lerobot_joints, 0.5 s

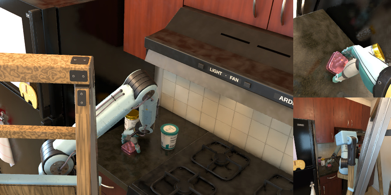R joints 73 47 32 118 44 23 -141, 619 -349 929, 11 -10 -99, 70 71 1, 90, tips 15 -6 125, 21 100 126, 4 100 126, -13 100 122, -28 99 105. Torso joints 724. Camera -928 -332 2127, 86 -5 -50, -2 -100 5
{"j1.pos": 73.5, "j2.pos": 46.8, "j3.pos": 31.8, "j4.pos": 117.7, "j5.pos": 44.4, "j6.pos": 22.6, "j7.pos": -141.0, "grip.pos": 94, "thumb_x.pos": 14.6, "thumb_y.pos": -5.7, "thumb_z.pos": 124.7, "index_x.pos": 20.9, "index_y.pos": 99.6, "index_z.pos": 125.7, "middle_x.pos": 4.1, "middle_y.pos": 99.7, "middle_z.pos": 125.6, "ring_x.pos": -12.6, "ring_y.pos": 100.4, "ring_z.pos": 121.9, "little_x.pos": -27.7, "little_y.pos": 99.3, "little_z.pos": 105.0, "t1.pos": 723.7}

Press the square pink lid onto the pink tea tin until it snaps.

{"j1.pos": 73.6, "j2.pos": 47.7, "j3.pos": 32.0, "j4.pos": 117.6, "j5.pos": 44.4, "j6.pos": 21.9, "j7.pos": -141.5, "grip.pos": 67, "thumb_x.pos": 14.8, "thumb_y.pos": 0.3, "thumb_z.pos": 125.0, "index_x.pos": 20.8, "index_y.pos": 92.0, "index_z.pos": 125.8, "middle_x.pos": 4.2, "middle_y.pos": 93.0, "middle_z.pos": 125.6, "ring_x.pos": -12.5, "ring_y.pos": 89.9, "ring_z.pos": 121.9, "little_x.pos": -27.6, "little_y.pos": 91.5, "little_z.pos": 108.0, "t1.pos": 723.7}
